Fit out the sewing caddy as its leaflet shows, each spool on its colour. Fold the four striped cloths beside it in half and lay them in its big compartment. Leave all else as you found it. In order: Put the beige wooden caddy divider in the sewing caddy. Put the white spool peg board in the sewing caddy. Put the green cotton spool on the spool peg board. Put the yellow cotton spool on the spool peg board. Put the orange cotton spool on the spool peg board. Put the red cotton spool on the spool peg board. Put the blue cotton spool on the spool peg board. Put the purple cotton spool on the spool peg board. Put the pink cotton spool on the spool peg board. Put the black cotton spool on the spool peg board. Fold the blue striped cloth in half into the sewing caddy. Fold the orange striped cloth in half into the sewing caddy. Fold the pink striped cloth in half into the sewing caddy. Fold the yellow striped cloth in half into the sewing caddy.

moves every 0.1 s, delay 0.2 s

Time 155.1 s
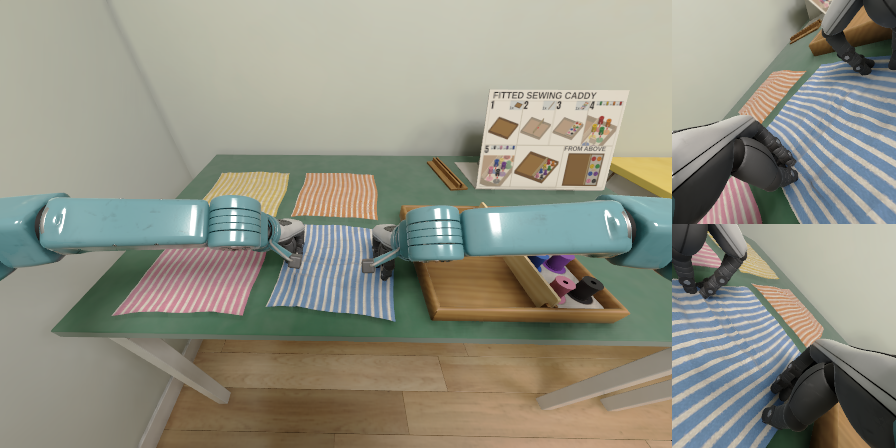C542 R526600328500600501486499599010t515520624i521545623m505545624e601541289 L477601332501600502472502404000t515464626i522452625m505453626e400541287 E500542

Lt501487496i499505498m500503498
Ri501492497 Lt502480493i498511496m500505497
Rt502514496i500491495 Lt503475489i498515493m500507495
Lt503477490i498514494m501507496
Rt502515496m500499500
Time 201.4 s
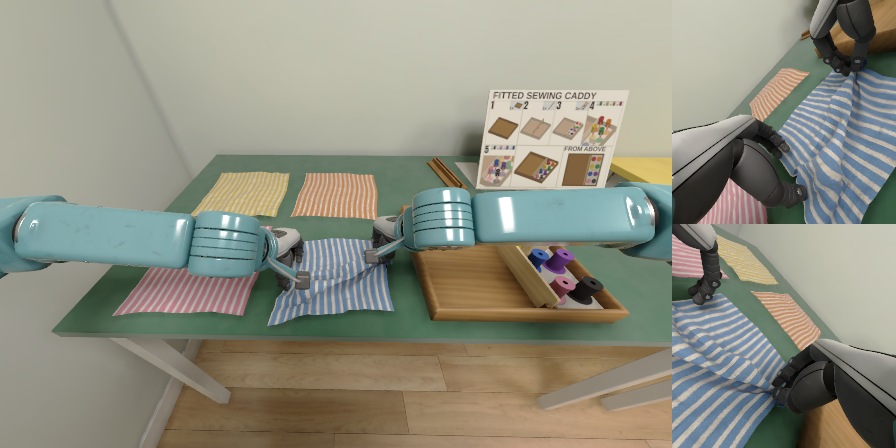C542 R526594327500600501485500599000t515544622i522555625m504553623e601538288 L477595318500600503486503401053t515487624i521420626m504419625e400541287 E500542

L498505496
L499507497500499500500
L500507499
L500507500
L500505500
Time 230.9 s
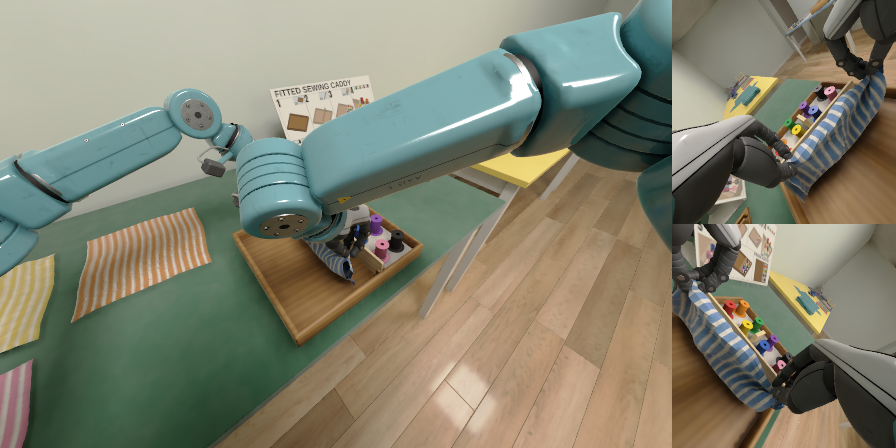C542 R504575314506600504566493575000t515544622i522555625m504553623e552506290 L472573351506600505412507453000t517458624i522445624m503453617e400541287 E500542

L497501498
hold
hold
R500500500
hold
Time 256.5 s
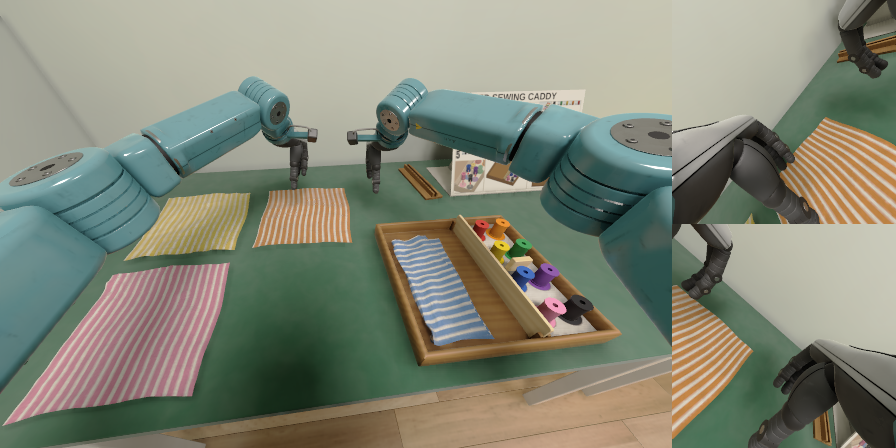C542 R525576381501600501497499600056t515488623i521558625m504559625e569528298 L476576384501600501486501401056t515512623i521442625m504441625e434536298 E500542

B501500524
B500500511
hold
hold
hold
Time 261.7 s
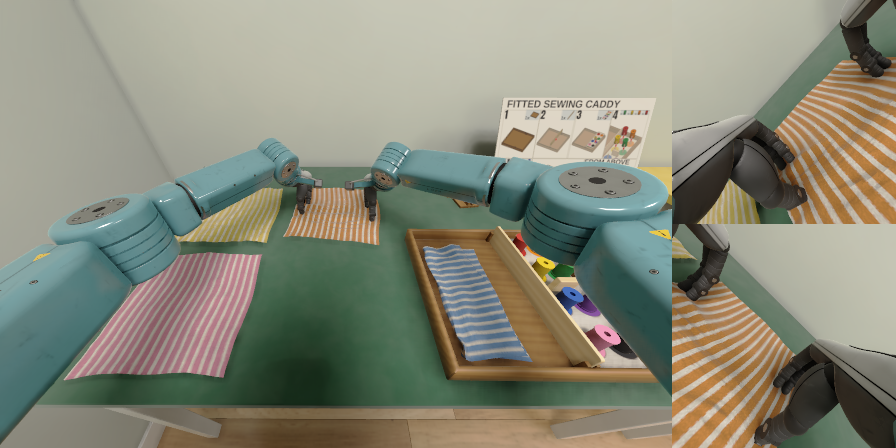C542 R525601382500600504500496600047t513497624i521558625m504559625e570540299 L477601385500600503487503401033t514490625i521442625m504442625e435550298 E500542

hold
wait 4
R502504503
hold
hold
hold
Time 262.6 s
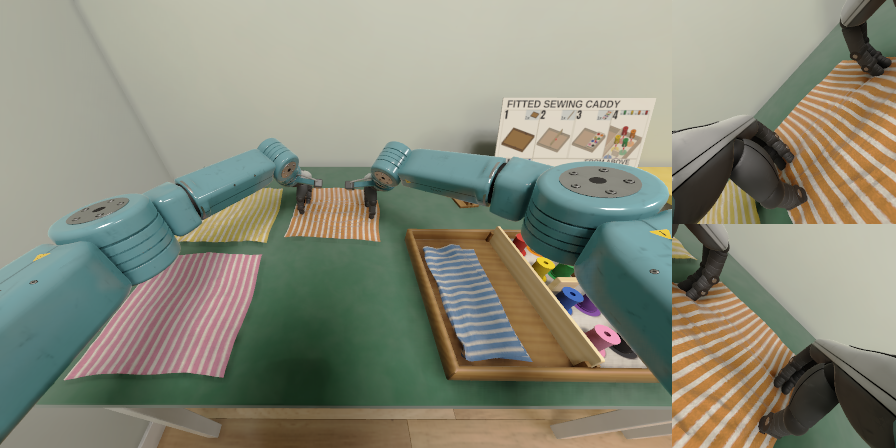C542 R526601382500600504500496600037t514507624i521558625m504559625e570540299 L477601385500600503487503401033t514490625i521442625m504442625e435550298 E500542

hold
R501504502
Rt500514501
hold
Rt500515500
Rt501517500
Rt501517499
Rt502517499
hold
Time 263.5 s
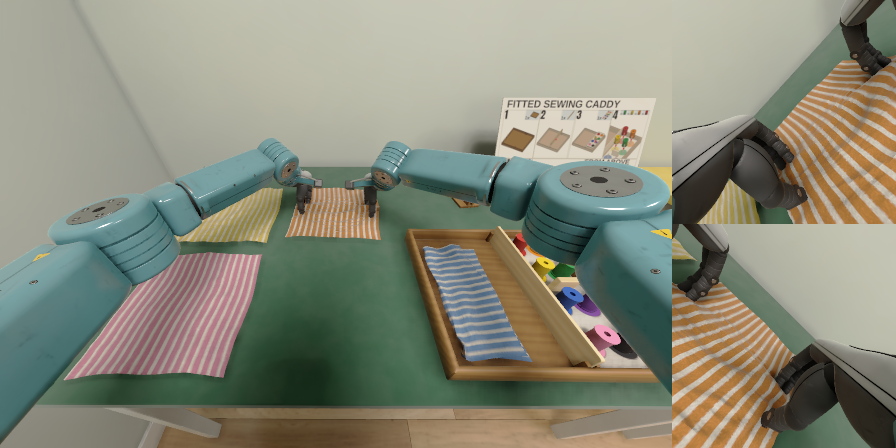C542 R525600382500600504501496600030t513513625i521558625m504559625e570540299 L477601385500600503487503401033t514489625i521442625m504442625e435550298 E500542

hold
hold
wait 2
Lt500486500
hold
Lt500486500
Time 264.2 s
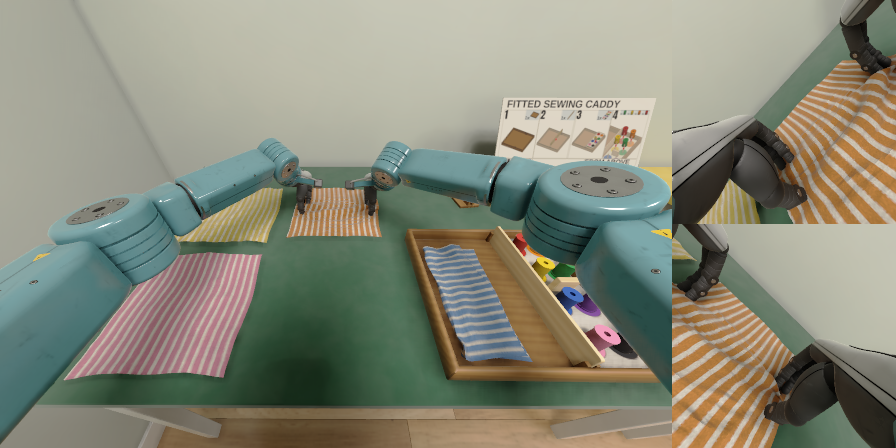C542 R526600382500600504501496600023t514521625i521558625m504559625e570540299 L477601385500600503487503401032t514488625i521442625m504442625e435550298 E500542

Lt501485499
Lt501483498
Lt502482497
Rt502514498 Lt502482496
Rt502519497 Lt503486496
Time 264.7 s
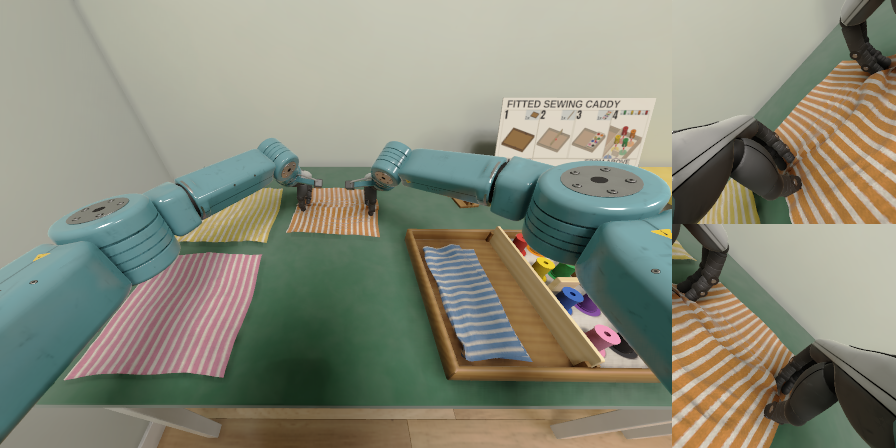C542 R526600382500600504501496600023t514521625i521558625m504559625e570540299 L477601385500600504487504401013t515469624i521442625m504441625e435551298 E500542

Rt503521495 Lt500502500
Rt502513497 Lt499510502
Rt501502500 Lt499512503
Rt499493502 Lt499508502
Rt499492502 Lt499506501
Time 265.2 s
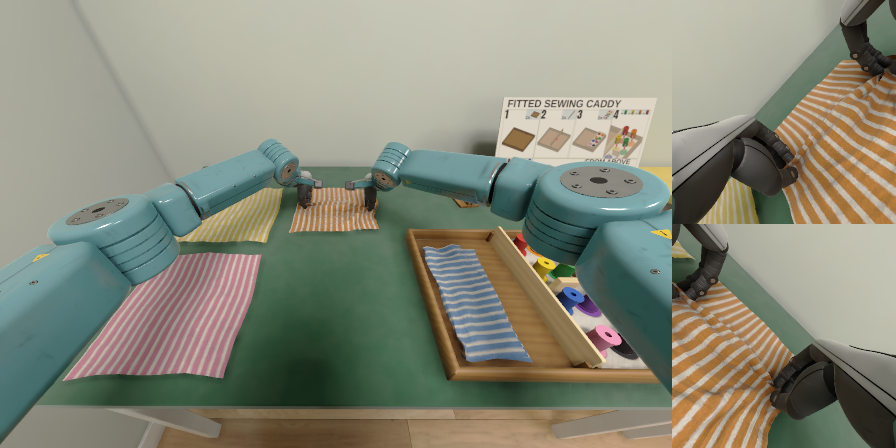C542 R526601382500600505501495600005t516538622i521557625m504558625e570540299 L477601385500600504487504401008t516465623i521443625m504442625e435551298 E500542

Lt499508502
hold
Rt499494501 Lt499508501
Lt499508501
Lt499497501
Lt497495501
hold
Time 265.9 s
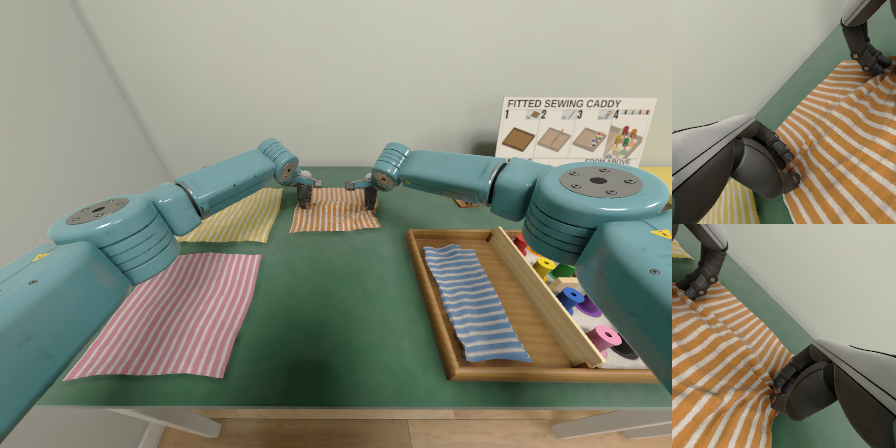C542 R526601383500600505501495600009t516534623i521558625m504558625e570540299 L477601386500600504487504401015t515471624i521442625m504442625e435550298 E500542

Lt497496500
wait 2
Lt499498500
hold
Lt501499500
hold
Lt502499500
hold
Lt502499500
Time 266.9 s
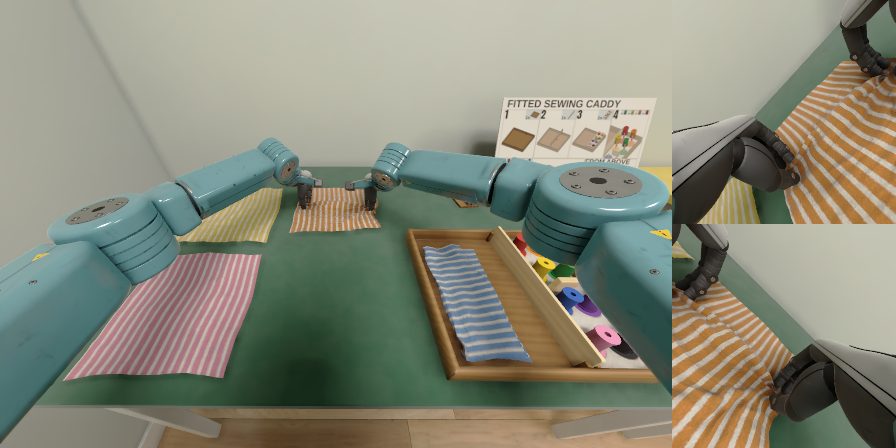C542 R526601383500600505501495600010t516533623i521558625m504558625e570540299 L477601385500600504487504401012t515469626i521442625m504442625e435550298 E500542

hold
Rt500502501i500495500m500495500 Lt500488498i500505500m500504500
hold
Ri500494500m500495500 Li500505500m500505500
Rt499504501i500494500m500494500 Lt501491499i500506500m500505500
Rt499504500i500494499m500494500 Li500506499m500505500
Rt499505500i500494499m500494500 Lt501495500i499507499m500505500
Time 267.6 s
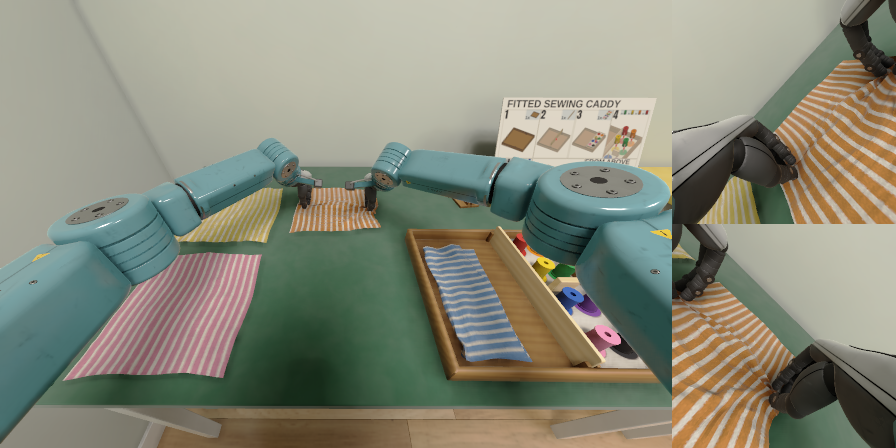C542 R526601383500600505501495600005t516534624i521553626m504554626e570540299 L477601385500600504487504401000t515461625i522445626m504446625e435550298 E500542

Rt500507499m500494499 Lt500498499i499503499m500506500
Rt500508499 Lt501491497i499507498m500503498
Rt500507498i500497499 Lt502481494i499511496m501506497
Rt501516495i499492497m501494497 Lt503473490i498514494m501508495
Rt502523491i498488494m501491495 Lt503473489i498514493
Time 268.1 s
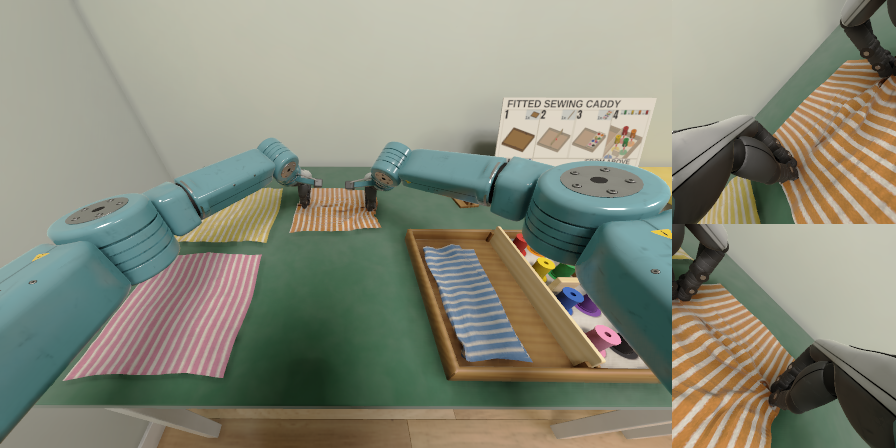C542 R526600383500600505501495600000t515536626i521547625m503549626e570540299 L477601386500600504487504401000t515461626i521451625m504449626e435550298 E500542

Rt503523491i498487494
hold
Rt504519492m502494497 L500504500i498513494
R501502500 Lt503476490
hold
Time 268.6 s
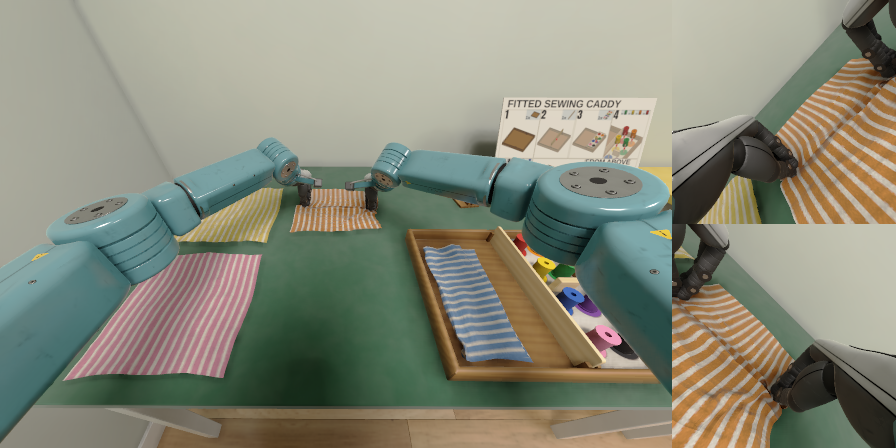C542 R526601383500600505501495600000t512542623i520546624m503546624e570540299 L477601386500600504487504401000t514457625i523452625m504449626e435550298 E500542

hold
R500502500 L501503499
R500501500 L501502499
R500500500 L500501500
R500499500 L500499500
R500497501 L500497500
R500494501 L500495500
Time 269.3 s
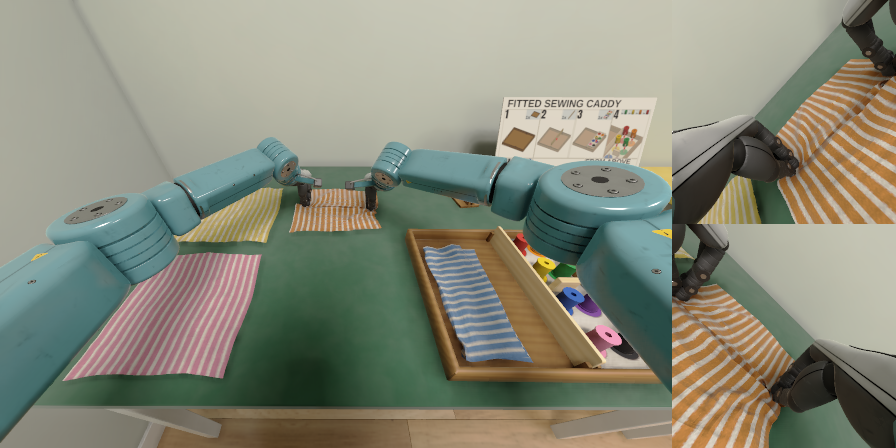C542 R526600382501600505501495600000t513542624i520546624m505546625e570540299 L477600385500600504487504401000t514456625i524453625m504448626e435550298 E500542

R500492500 L500493500i496511495
R500492500 L501492500t504483493
R500492500 L501491500
R500492500 L500491500e498492501
R500492500 L500492500e499492501
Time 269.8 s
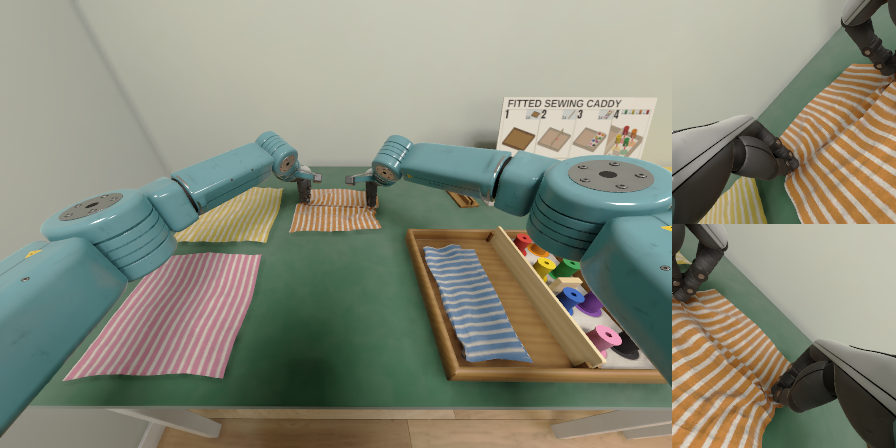C542 R526597382501600505501495600000t512542624i520546624m505547625e570538299 L477597385500600504487504401000t514451623i524453625m504450626e434548298 E500542

R500493500t504512496i500495498m500499498 L500494500t501506501i497497501m500500499
R500496500 L500496500
R500499500i500494497 L500498500
Rt504510497i500496498m500499498 Lt502501500i499501499m500502499
Rt502502499i501500500m500501500
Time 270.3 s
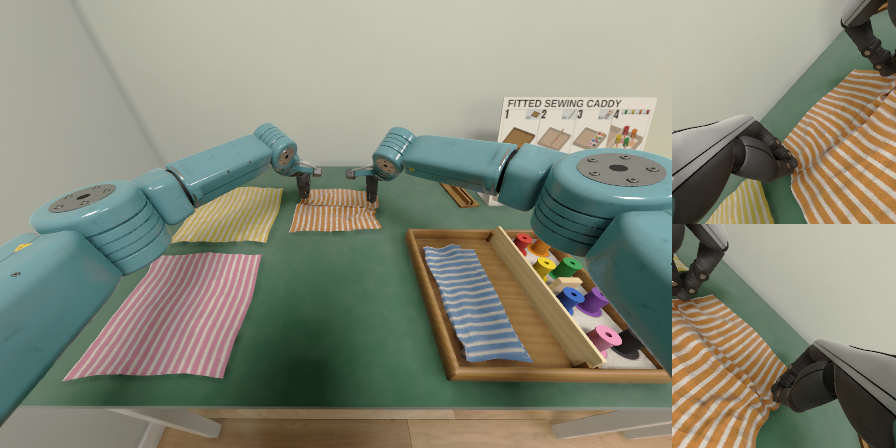C542 R526594382500600505501495600000t513542624i521547625m504548625e571536298 L477594385500600504487504401000t513454623i521450626m504448626e434546298 E500542

R500500500t502500499i501501500m499501500 Lt502501500i501500500m500501500
hold
Rt501500499 Lt502501500
Lt501502500m500501500
Lm499500500
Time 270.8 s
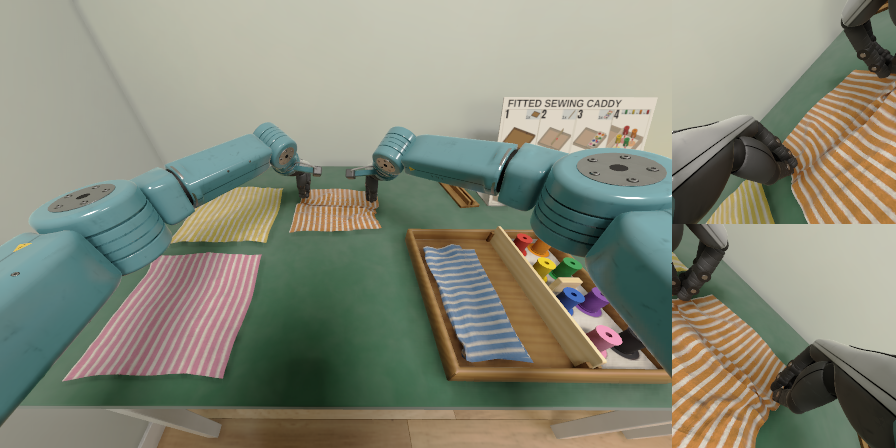C542 R526593382500600505501495600000t513542623i522550625m503550625e571536298 L477594385500600504487504401000t513454623i522450625m504449626e434546298 E500542

Li500499500
Rt501501500 Lt501501499
Rm501500500 Li501499500
Rt501497501i501504501m500504501 L500500499t500506501i502495502m499496501
R500500499500499500500t500479504i501522504m499517503 L500500497501501500500t500525504i503478504m499478504
R500500497501498500500t500459503i503541503m499541502 L500500495t498545503i501458502m499459502
R499500496502497500500t500456500i501543500m501544500 L500501493501502500500t501546501i499456499m500457499
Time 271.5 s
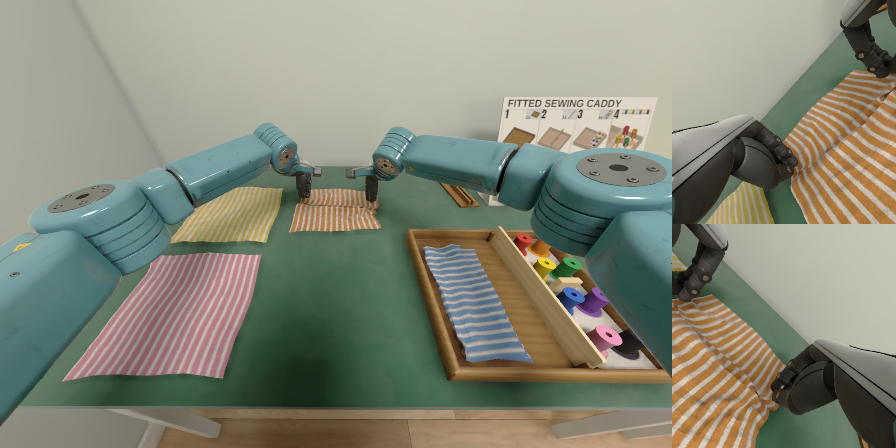C542 R526594382500600505500495600002t514537624i523555627m503554626e571536298 L477594385500600504487504401002t513461623i524444627m502443627e433546298 E500542

R499500496501497500500i498529497 L500501492501502500500t501533498i499473498m502471497
R499500496501497500500t501485497i497514496m501516497 L500500492502502500500t502516498i497486497m502486497
R499500496501497500500t501495499i498508498 L500500492t501505499
R500500496502497500500i499505498m500502499 L501500492502502500500t501501500
R500500496502497499500t501500500 L501500492
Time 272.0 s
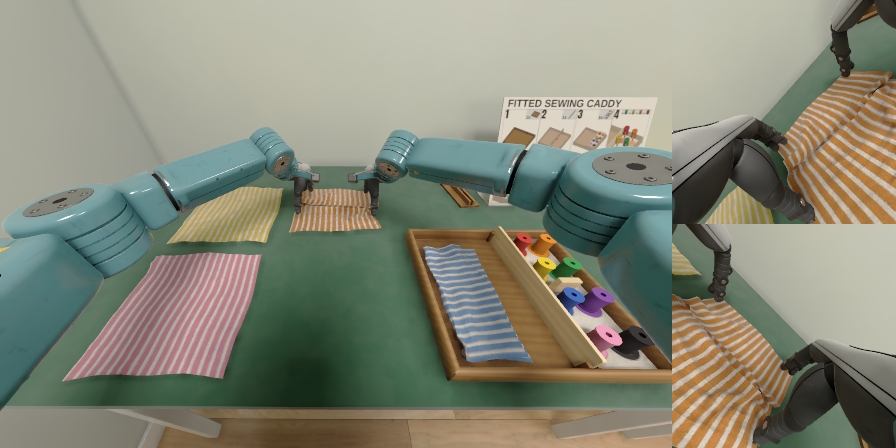C542 R525593380500600508495492600088t514494624i522596627m504599625e575536298 L477594381500600507484507402092t513507624i523401626m503400626e426547297 E500542

R499500496501497499500 L500500492501502500500m501500499
R499500496501497500500 L500501492501502500500t501499500i499501499m501501499
R500500496501497500500 L500501492502502500500
R500500496501497500500 L500500492
R499500496502496500500 L501500492501502500500
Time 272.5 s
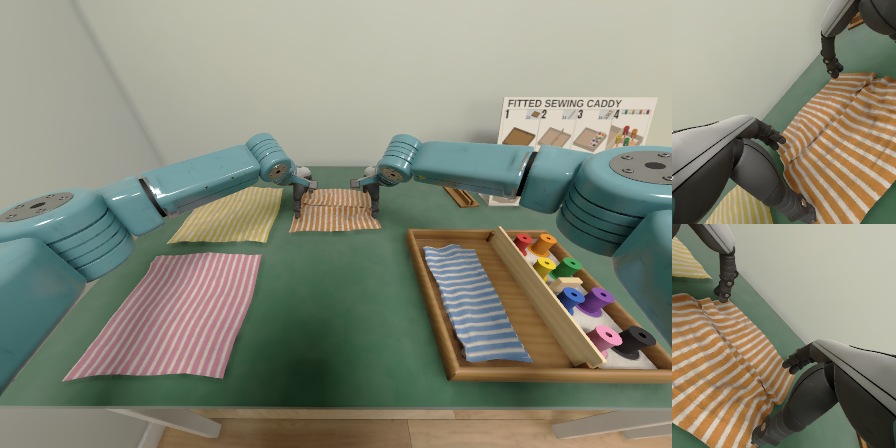C542 R525593378500599510489490599090t515494624i521599626m504599625e578535297 L477594377500599510480510402090t515506624i521401625m504401625e421548296 E500542

R499501496502496500500 L500500492502502500500
R499503495501497499500 L500501492
R499504496501498499500 L500502493501501500500
R500505497501498500500 L501503494501502501500
R500505499 L501505495
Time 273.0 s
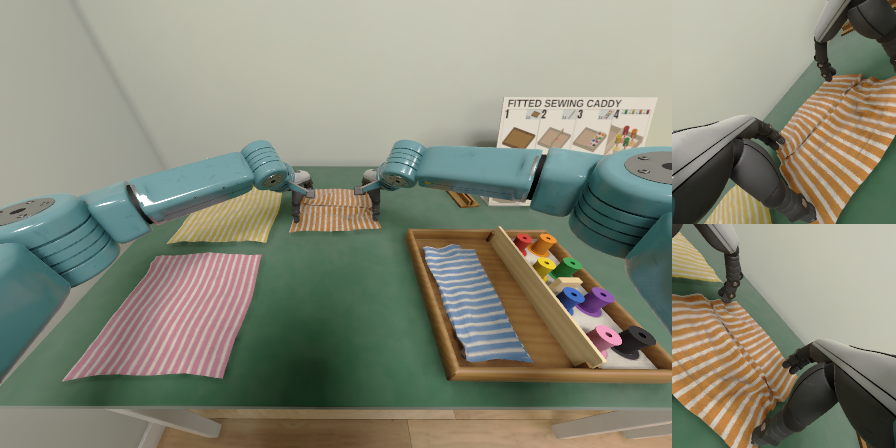C542 R525594376501599513483487598090t515494624i521599626m504599625e581535296 L478594373501599513478513403090t515506624i521401625m504401625e417548294 E500542

R500506499500499500500 L500507497
R499506500 L499508499
R500506500 L500507500
R500504500 L500505500
R500503500 L500504500
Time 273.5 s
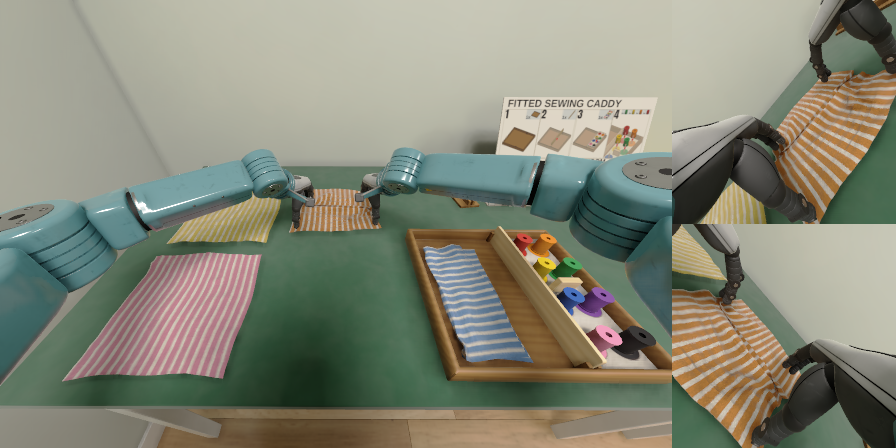C542 R525597376500599514482487597090t515494624i521599626m504599625e581537296 L478597371500599514476513404090t515506624i521401625m504401625e416550294 E500542

R500503500 L500504500
R500504500 L500504501
R500504500 L500503500501500500500
L500502500
R500501500 L500502500
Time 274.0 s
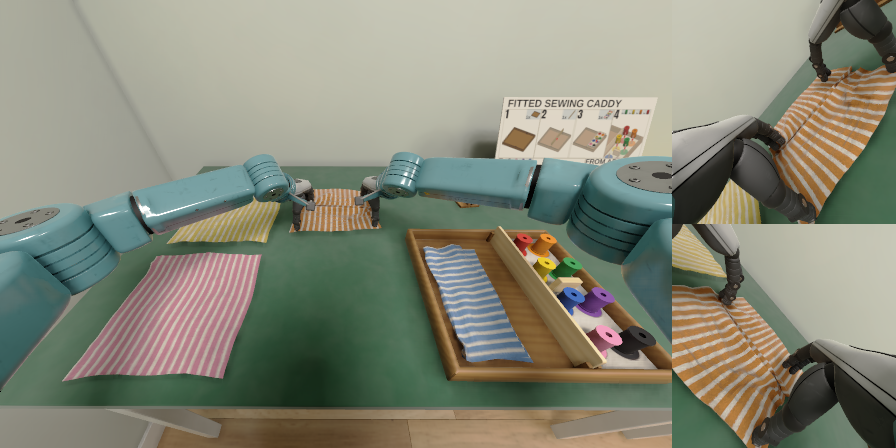C542 R524599376500599514482486597090t515494624i521599626m504599625e581538296 L478599371500599514476514404090t515506624i521401625m504401625e416551294 E500542

hold
R500501498 L500501499e499497500
R500501495 L499501496
R500501491 L499501493
R500501488 L500501490
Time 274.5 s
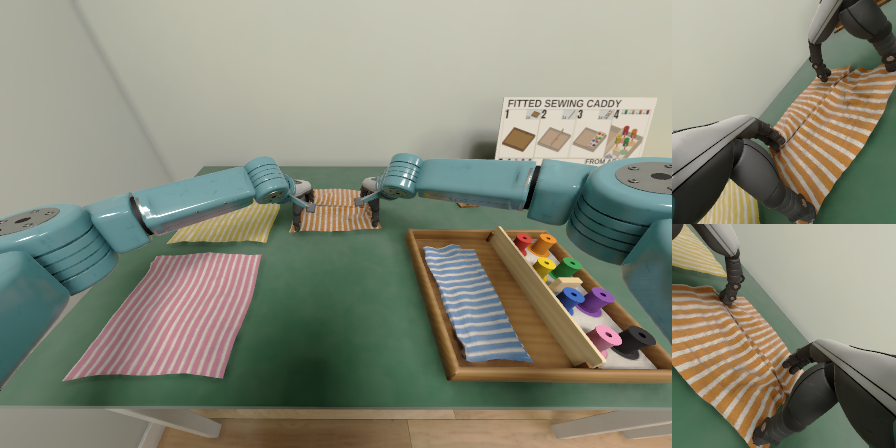C542 R524599375500599514482487597089t515495624i521599626m504599625e581538296 L478600371500599514476514404090t515505624i521401625m504401625e416551294 E500542

R500501486t500498500 L500501489t501502500
R500501485 L500501488
R500501485t500497500 L500501488t501503500
R500501486 L500501488
R500501486t501496499 L500501488t501504499
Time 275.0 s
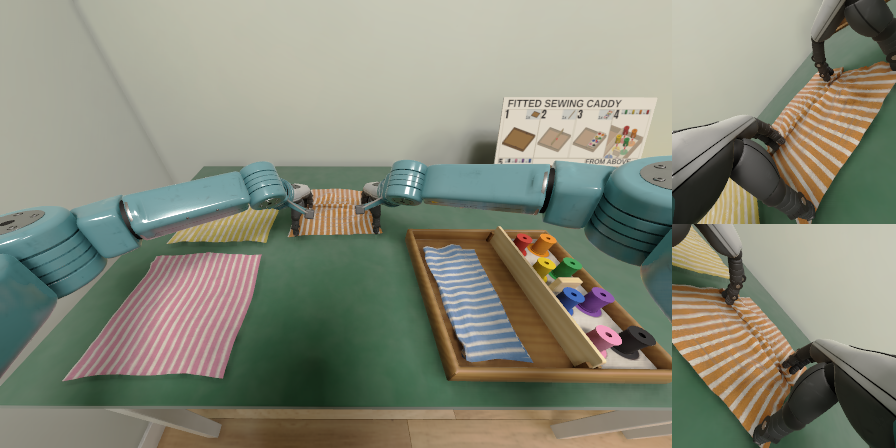C542 R524599368500599514482486597088t514496625i521599626m504599625e586537295 L478600365500599514476514404088t515504625i521401625m504401625e412551292 E500542

R500501485 L500501489
R500501485 L500501489
R500501486 L500501488
R500501486 L500501488t502503499
R500500486t501498499e506496497 L500501488
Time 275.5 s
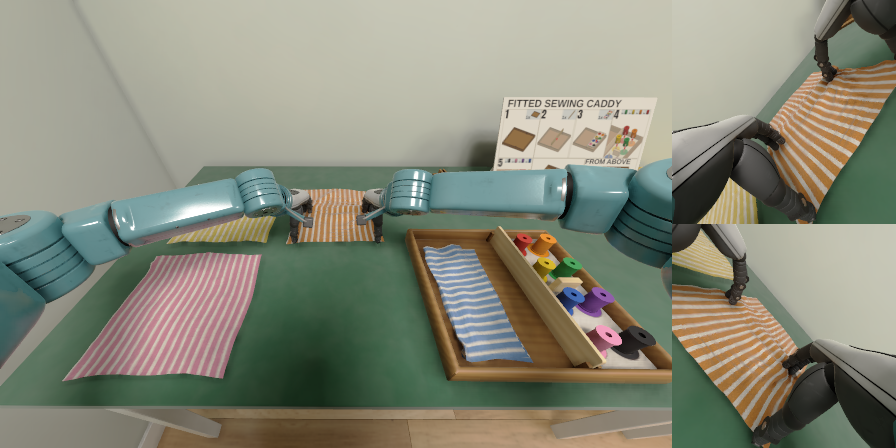C542 R524599360500599514482487597090t515494624i521599626m504599625e590536293 L478600359500599514476514404090t515505624i521401625m504401625e409552290 E500542

R500500485e506496497 L500501488
R499500485e504498498 L500501489
R499500487t500501500 L500501490t501503500
R500500489 L500501490e496497498
R500500490t500502501 L500501491
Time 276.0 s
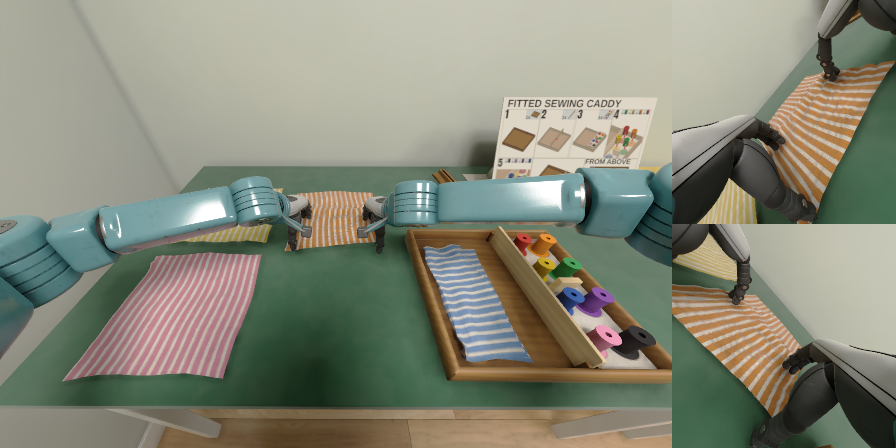C542 R524599352500599514482486597092t516492624i521599626m504599625e593535292 L477600353500599514476514404090t516506624i521401625m504401625e406552289 E500542

R500500492 L500501493
R500501495
L500501499t500503499
Rt500499500
hold
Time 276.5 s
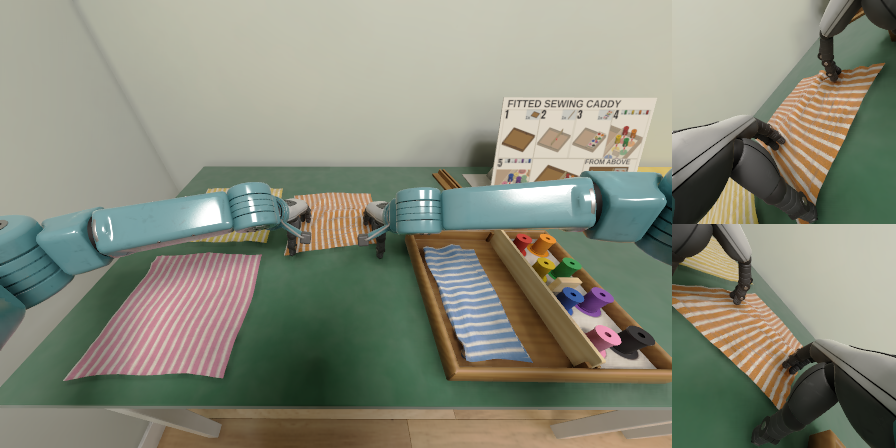C542 R524600349500599514482486597089t515496625i521599626m504599625e594535291 L477600351500599514476514404091t516506625i521401625m504401625e405552289 E500542

Lt500502499
R500500500t500501500i500498500m500497500
R500495500t500507500i500492500m500491500 L500496500t500501500
R500490501t500510500i500489500m500488500 L500491500
R500485505500501500500t500502500i500499500m500499500 L500486503500499500500t500499500
R500484511499501500500t500513500i500493500m500496500 L499484506499498500500
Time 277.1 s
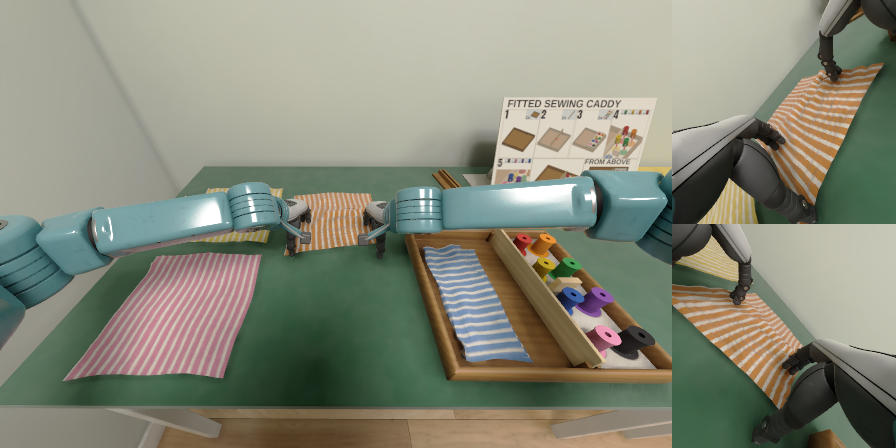C542 R524598349500599514482487597080t515499625i521594626m504594625e594534291 L477599351500599514476514404093t515508624i521401625m504401625e405551289 E500542

R499489518497502500500t500501499i500497500 L499488512497497499500t500498500
R498496522496502501500i500497499 L499495517496496499500
R498500524496502501500t500499500i500499500 L499500520496496500500
R499501525497503500500t500514500i500491500m500494500 L499500521497496500500
R499500525497503500500t500501500i500499500m500499500 L499499521497495500500
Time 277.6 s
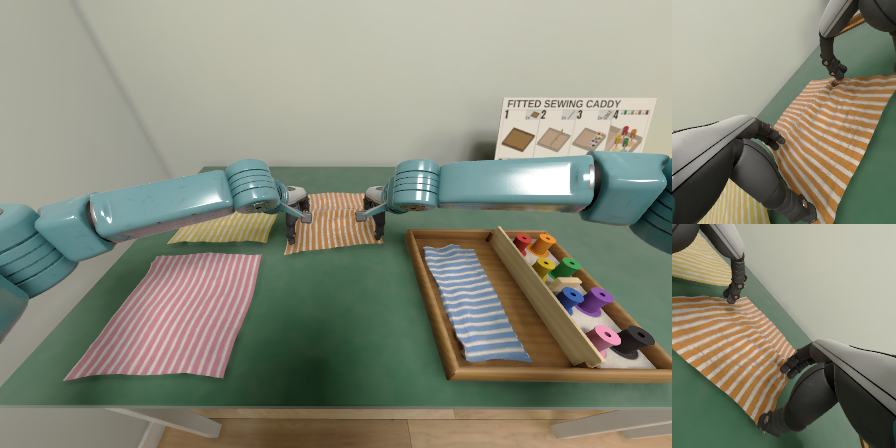C542 R524593357500600509485491598067t515506624i521588625m504588625e590532293 L477594356500600510481509402091t515506624i521401625m504401625e409548291 E500542

R499500524497502500500i500501500 L498500521496495500500
R499501524497502500500 L498501520496495500500
R499502523497502501500 L499504518497496499500e515497506
R499507517498502501500 L499508512498497500500
R500512510499501500500 L499512506
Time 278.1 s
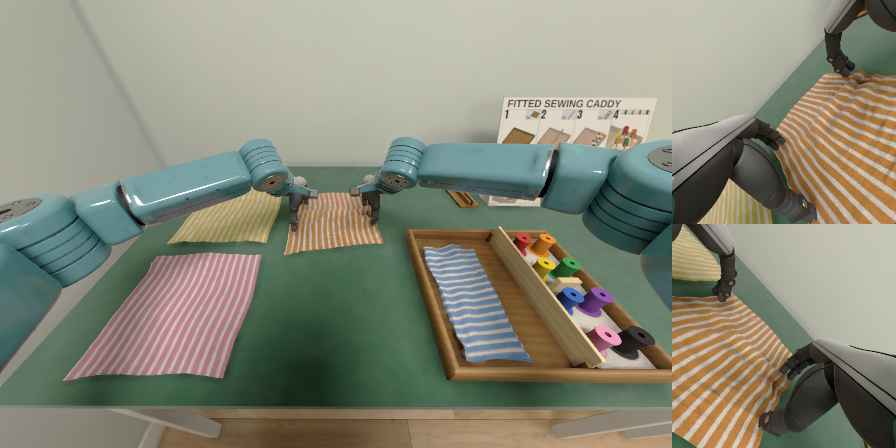C542 R523594369500600502489498599064t515507624i521587626m504587625e580534297 L476594367500600502490502401091t515506624i521401625m504401625e417547295 E500542

R500513504 L500512502
R500510501 L500510500
R500508500 L500507500
R500506500 L500506500
R500505500 L500505500
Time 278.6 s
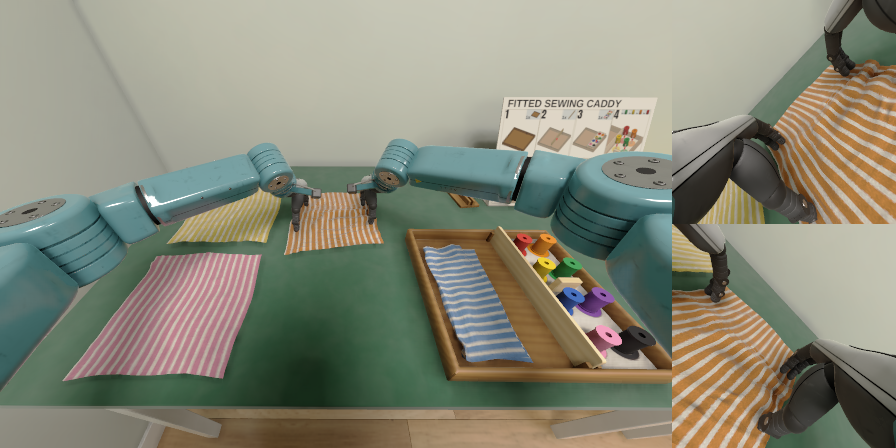C542 R523598373500600501490499600065t515507624i521587626m504587625e577537297 L476599369500600501492501400091t515506624i521401625m504401625e419549295 E500542

R500504500 L500504500
R500503500 L500503500
R500503500 L500503500
hold
hold
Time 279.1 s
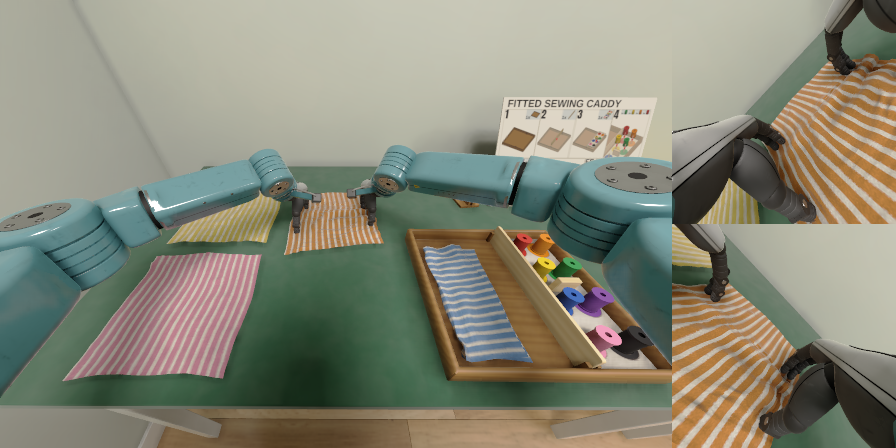C542 R523601373500600501490499600065t515507624i521587626m504587625e577538298 L476601369500600501492501400091t515506624i521401625m504401625e419550295 E500542

Rt500505500i500496500m500495500 Lt500492500i500507500m500506500
Lt500487500i500513500m500512500
Ri500496500 Lt500486500i500514500m500513500
Rt500505500i500496500m500495500 Lt500486500i500513500m500512500
Rt500505500i500495500m500495500 Lt500487500i500506500m500512500
Rt500505500 Lt500492500i500506500m500510500
